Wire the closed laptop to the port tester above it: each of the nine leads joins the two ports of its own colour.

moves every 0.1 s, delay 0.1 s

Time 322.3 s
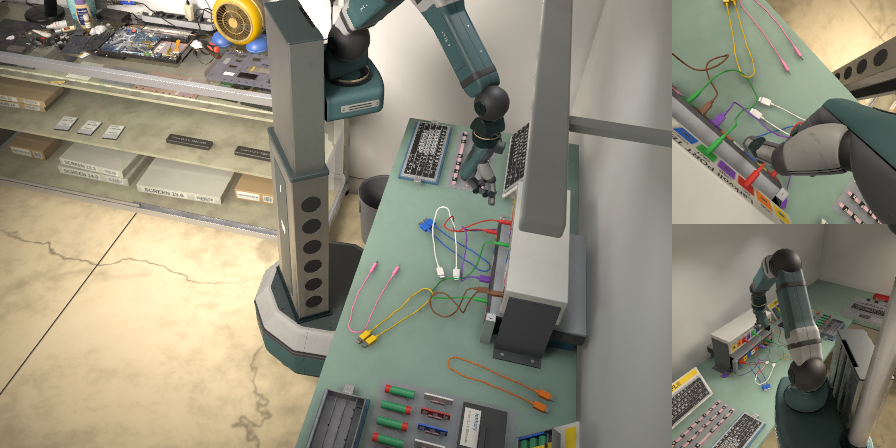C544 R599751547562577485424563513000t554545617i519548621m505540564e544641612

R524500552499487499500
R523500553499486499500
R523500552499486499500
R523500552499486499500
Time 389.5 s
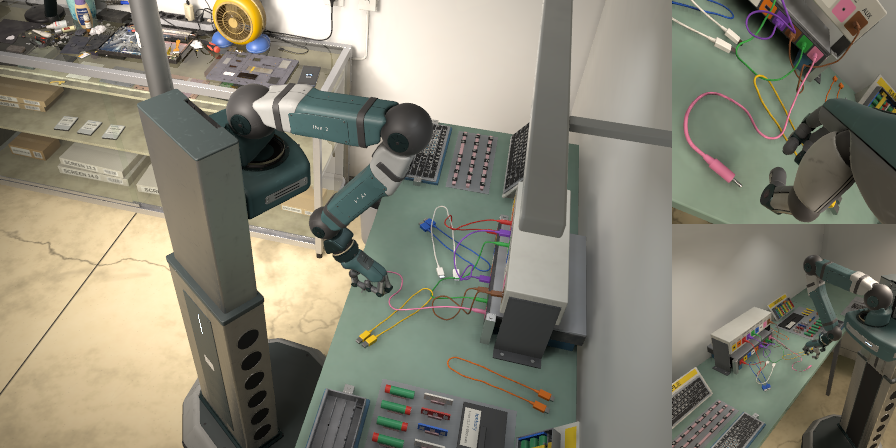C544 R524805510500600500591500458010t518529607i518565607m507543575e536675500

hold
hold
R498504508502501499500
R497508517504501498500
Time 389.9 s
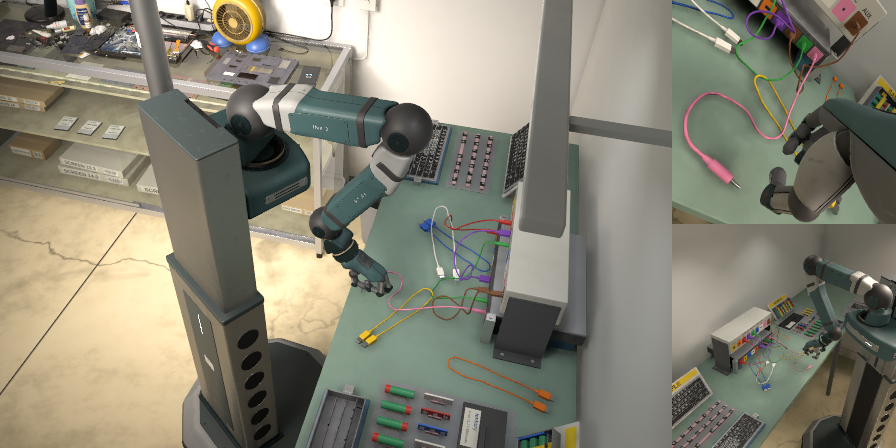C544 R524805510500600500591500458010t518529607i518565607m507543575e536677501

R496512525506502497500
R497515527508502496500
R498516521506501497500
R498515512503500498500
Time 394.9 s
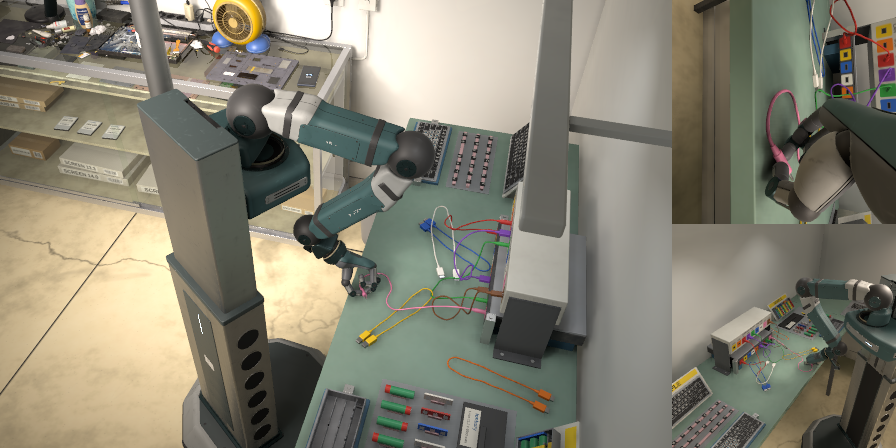C544 R522814514519584449594500535000t518535606i519555608m507544563e541699512

R510484496
R519476493500500500500t501509496
R528469491497496504500
R532463490494491509500
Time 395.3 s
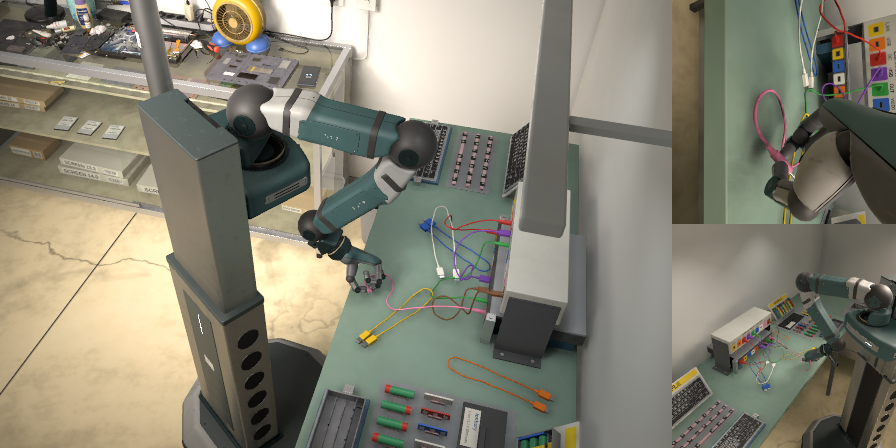C544 R527807512518584448594501535000t518536606i519554608m507544563e541684512

R530460491491485515500
R526460492489481518500
R524460494489478520500
R523461495490476520500
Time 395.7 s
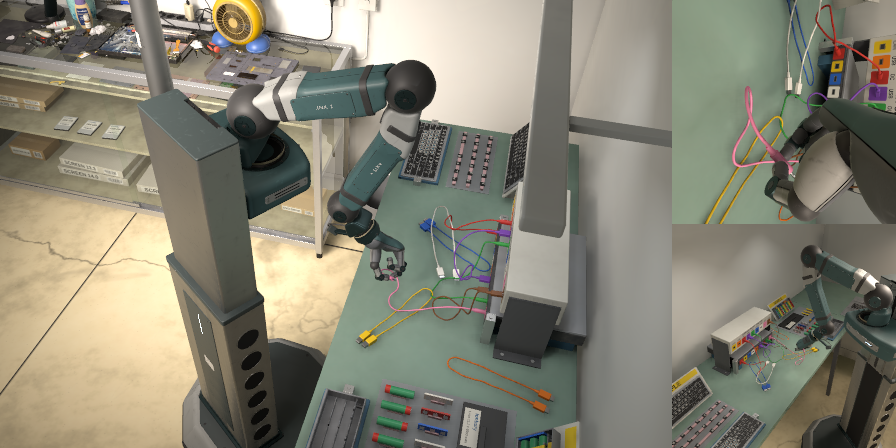C544 R541787508513578439576531557000t518536606i519554608m507544563e532649517

R524461494491476520500
R527462492492476519500
R535469490493478516500
R544478487495481512500
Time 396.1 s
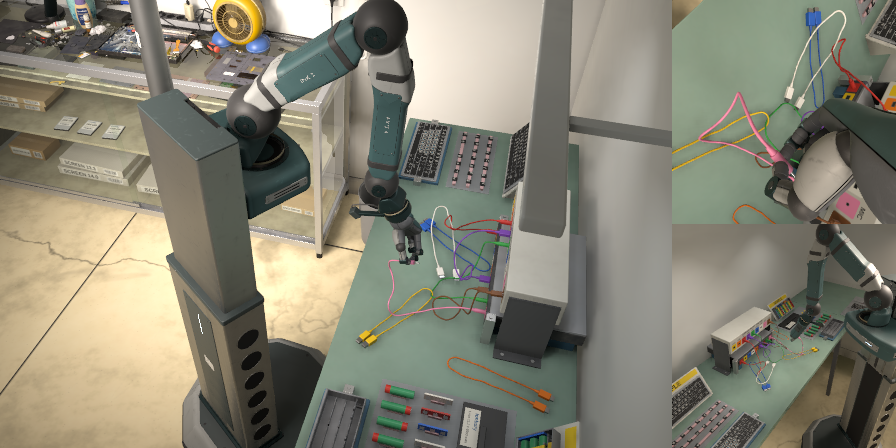C544 R551773505515574435546553571000t518536606i519554608m507544563e518629521

R550489485496486507500
R552498484497490503500
R552503484497492501500
R549505486497493501500
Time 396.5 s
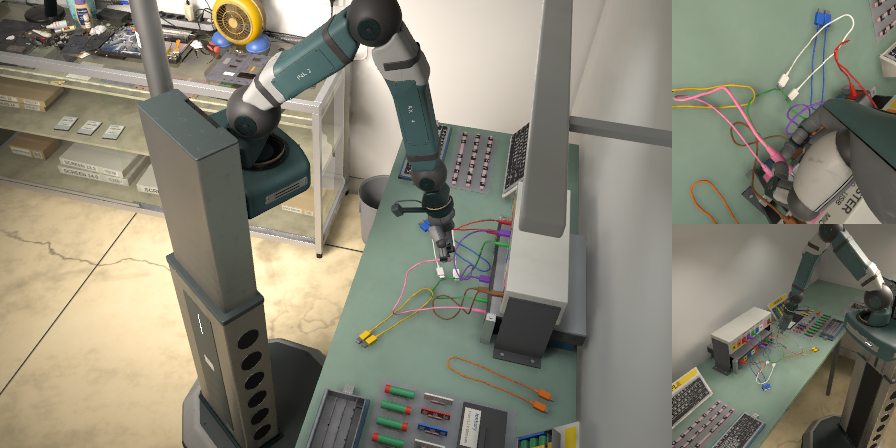C544 R573769499522572434526561575000t518536606i519554608m507544563e522634520

R537509490498495501500
R525514493
R515516496
R509514498
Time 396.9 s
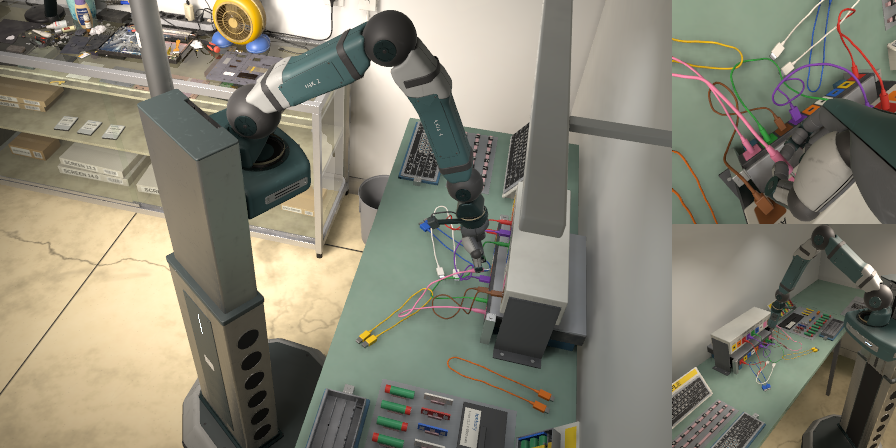C544 R587774495525571434521563575000t518536606i519554608m507544563e528642519

R505508499
hold
hold
hold
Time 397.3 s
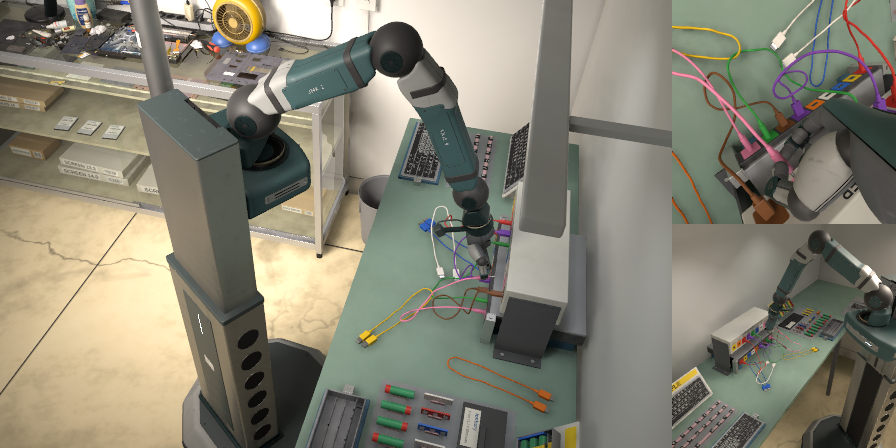C544 R589777494525571434521563575000t518536606i519554608m507544563e530644518

hold
R500500500500499500500
R501501500
R502503498
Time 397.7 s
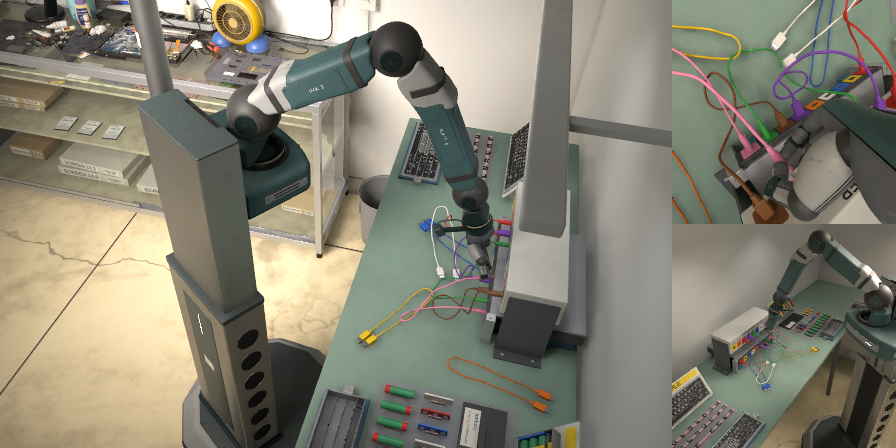C544 R589777495525570434520563575000t518536606i519554608m507544563e530644518

R504504497
R506504496499499500500
R507504496
R509504495
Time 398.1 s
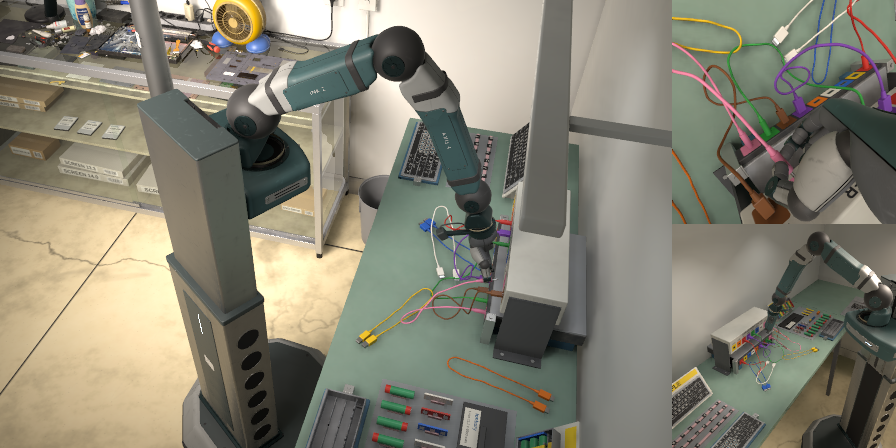C544 R592778493526570434520564575000t518536606i519554608m507544563e531647517

R509503496
R507501497500500499500
R504501499
R504500500
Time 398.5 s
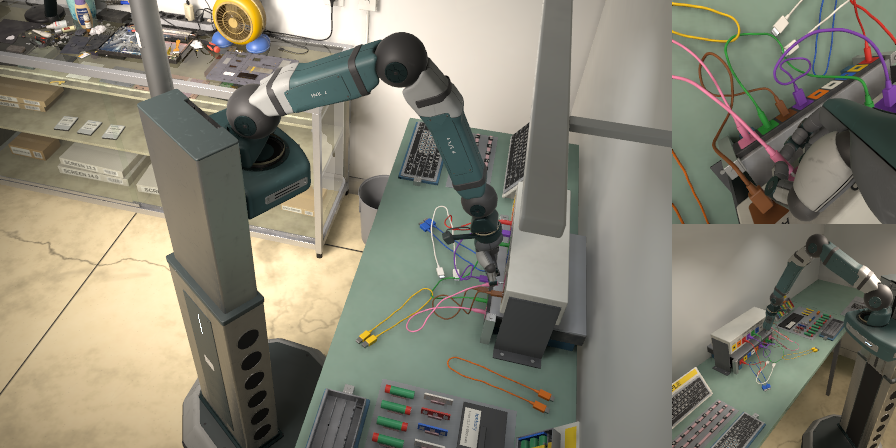C544 R594779492526570433520564575000t518536606i519554608m507544563e532649517

R504499500
R504497500500499500500
R503496501
R503495502
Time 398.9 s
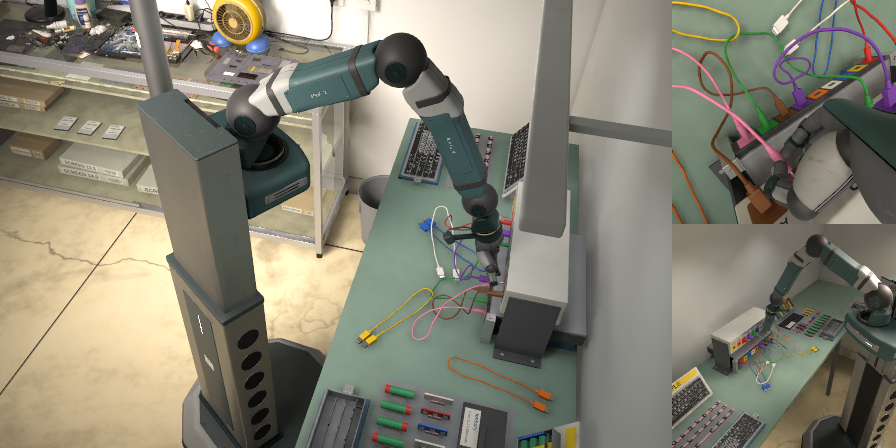C544 R595778492527570433519564575000t519536606i519554608m507544563e532649517

R502497502
R502497502
R502497502
hold
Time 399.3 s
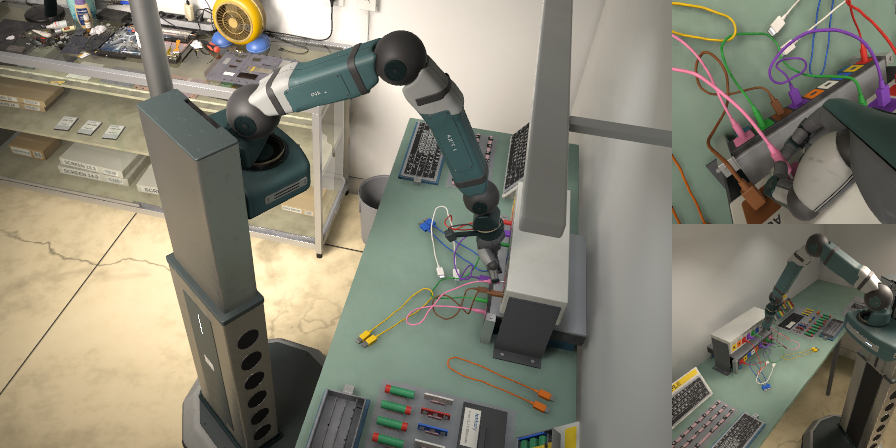C544 R595778493527570434519564575000t519535606i519554608m507544563e532648518

hold
hold
hold
hold
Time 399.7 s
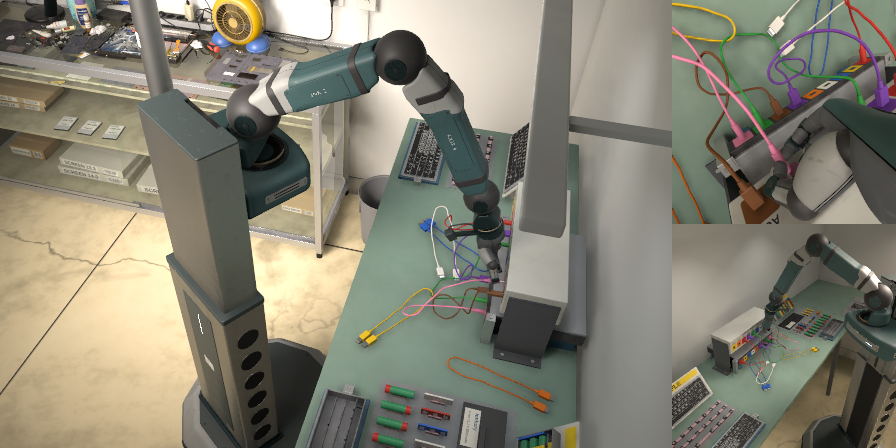C544 R595778493527570434519564575000t519535606i519554608m507544563e532648518

hold
hold
R500498500499498499500
R500497501498496498500
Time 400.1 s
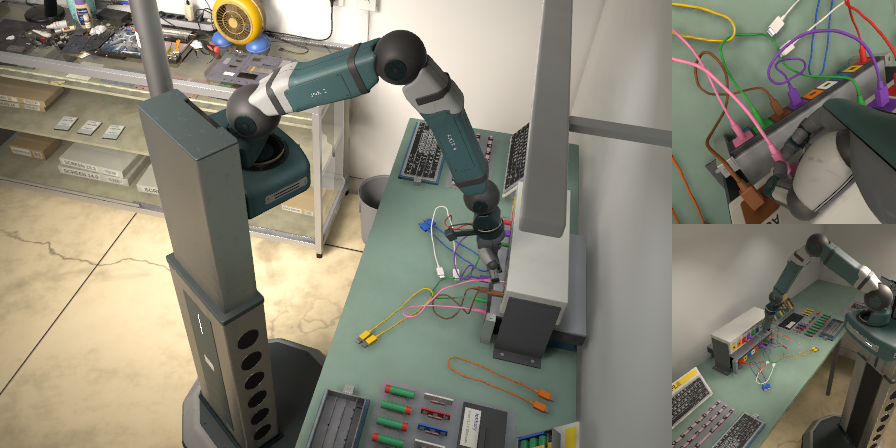C544 R595778493528569434519564575000t519535606i519554608m507544563e532648518

R499496501498495497500
R499496500498496497500
Rt499509496i502490493
R501498500
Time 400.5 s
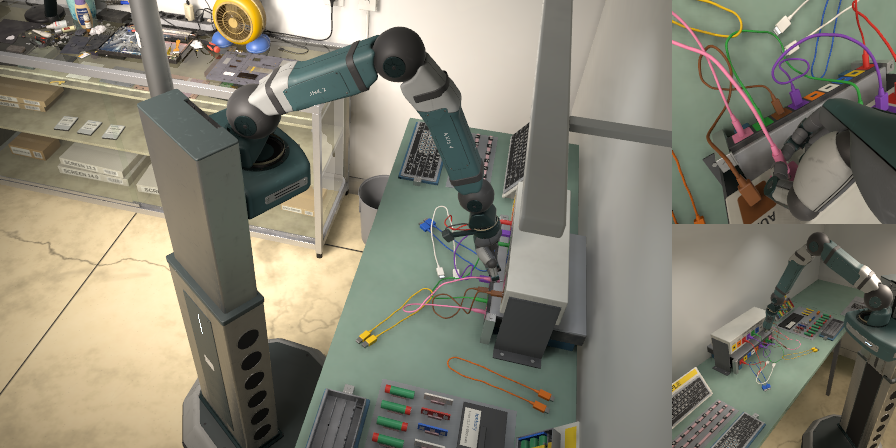C544 R595776493533567433517565574000t519535607i520555608m507544563e531646518

R502499500
hold
R502500500
hold
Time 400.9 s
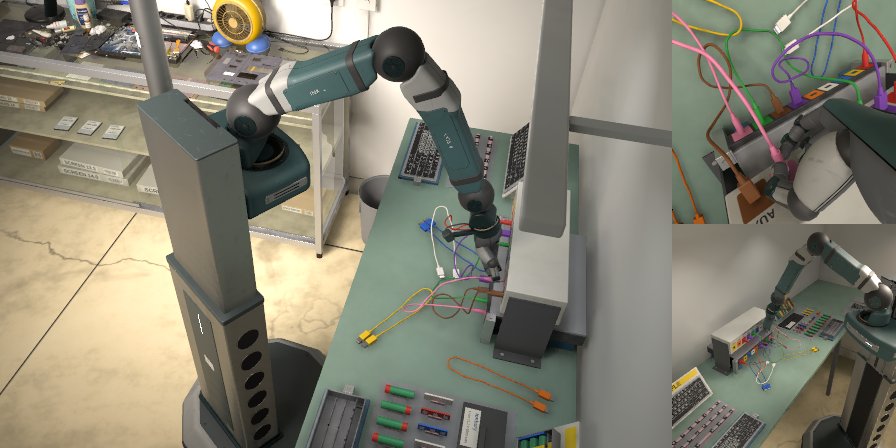C544 R595776493533567433517565574000t519535607i521554608m507544563e531646518

R503500500500499500500
hold
hold
hold
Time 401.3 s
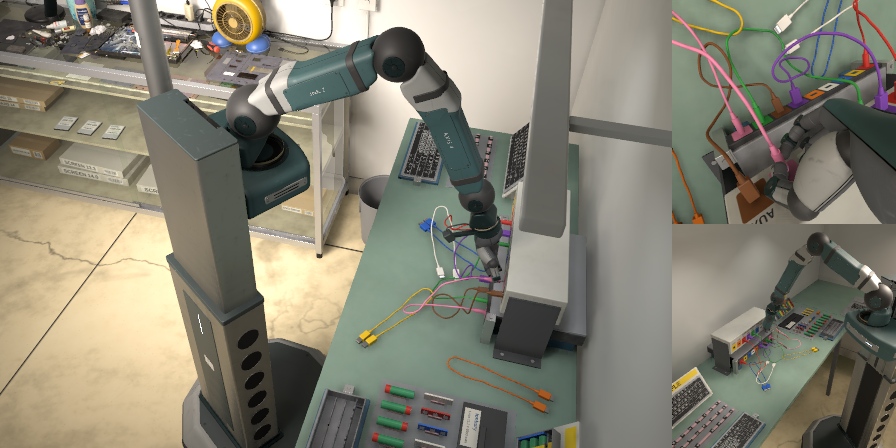C544 R596776493534567433517565574000t519535607i521554608m507544563e531647518

R502499501
hold
R502499501
hold
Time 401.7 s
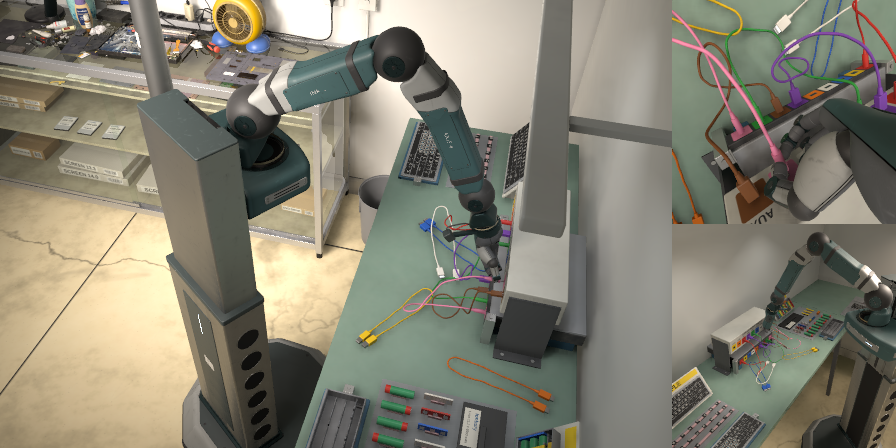C544 R596776493534567433517565574000t519535607i521554608m507544563e531646518

hold
hold
hold
R503499499t501516492i501485489
R505499498t503523485i503479482
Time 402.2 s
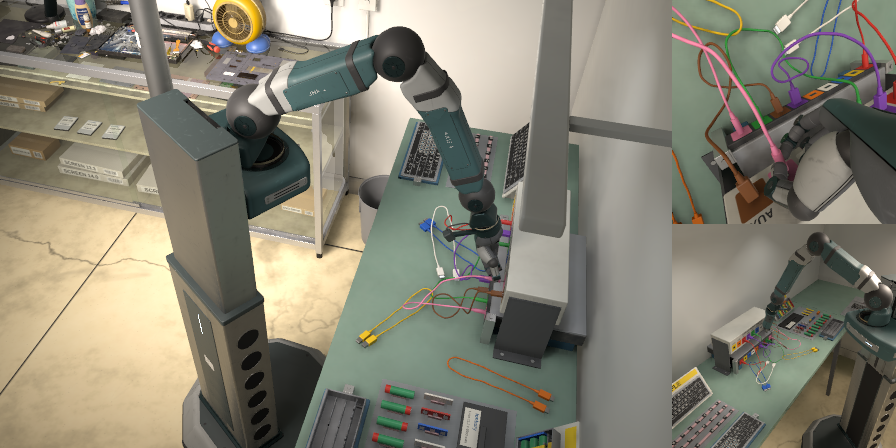C544 R596776493534567433517565574000t519535607i521554608m507544563e531646518

R506499498500501500500
R506498497t504524484i505478482
R507497496t503524484m500501500
R507497496
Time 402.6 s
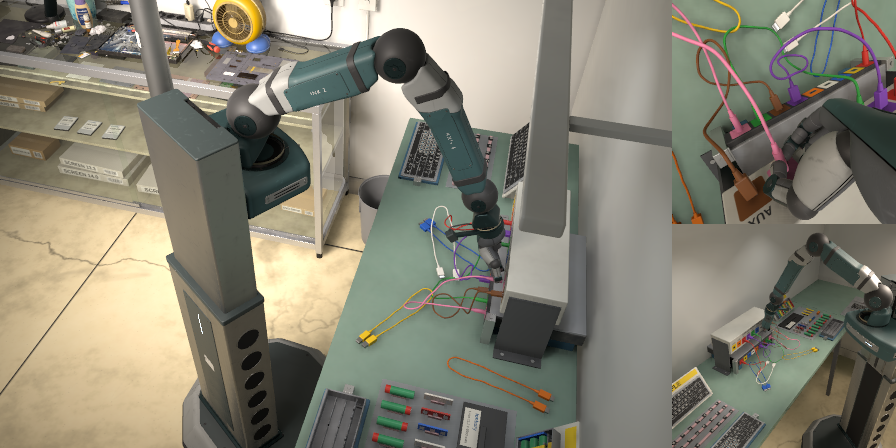C544 R597777492533567433516565574000t520536607i519555608m507545563e532648518

R508497496
R509497496
R508497496
hold
